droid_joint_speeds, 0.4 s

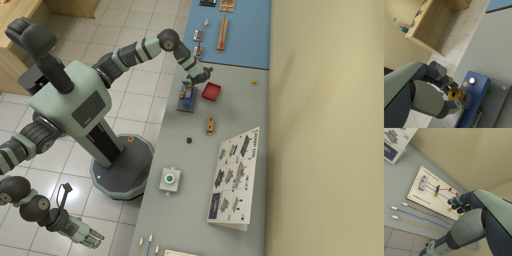R joints 164 57 43 105 71 -14 -47, 479 -343 386, 0 0 -100, 100 0 0, 81, tips 13 -10 103, 18 89 104, 3 90 105, -11 90 102. L joints 126 39 -3 89 61 -50 112, 308 491 104, 0 1 -100, 100 5 0, 17, tips 14 -22 105, 21 -52 106, 5 -51 104, -8 -36 47. Torso joints 755. Base. Camera 800 -204 1241, -26 37 -89, 83 55 -1

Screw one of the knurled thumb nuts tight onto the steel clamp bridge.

[0.00, 0.00, 0.00, 0.00, 0.00, 0.00, 0.00, 0.00, 0.000, 0.000, 0.000, 0.000, 0.000, 0.000, 0.000, 0.000, 0.000, 0.000, 0.000, 0.000, 0.30, -0.31, -0.23, 0.96, -0.37, 1.41, -0.98, 0.97, 0.000, 0.000, 0.000, 0.000, 0.000, 0.000, 0.000, 0.000, 0.000, 0.000, 0.000, 0.000, 0.000, 0.000, 0.000, 0.000]
